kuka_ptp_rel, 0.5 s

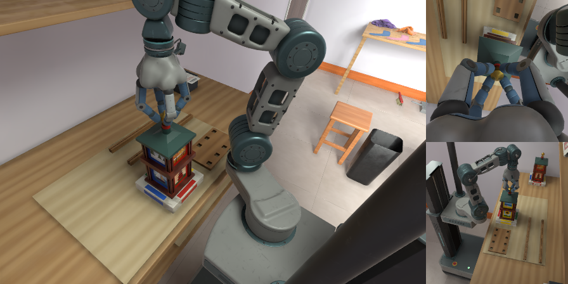R joints 28 -68 -18 99 1 99 -114, 385 68 303, 0 0 -100, -88 48 0, 22, tips 0 -20 157, 20 0 157, 0 21 157, -20 0 157. Torso joints 575. Base. Camera 31 381 655, 40 -61 -68, -80 -60 8

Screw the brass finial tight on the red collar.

PTP_REL {A1 -2.41, A2 3.27, A3 -1.80, A4 1.56, A5 -0.25, A6 -0.13, A7 56.05}
GRIP(7.0)
SET_thumb({thumb_x 0.0, thumb_y 0.1, thumb_z -1.1})
SET_index({index_x -1.1, index_y 0.0, index_z -2.0})
SET_middle({middle_x 0.0, middle_y -1.1, middle_z -1.1})
SET_ring({ring_x 1.2, ring_y 0.0, ring_z -1.1})
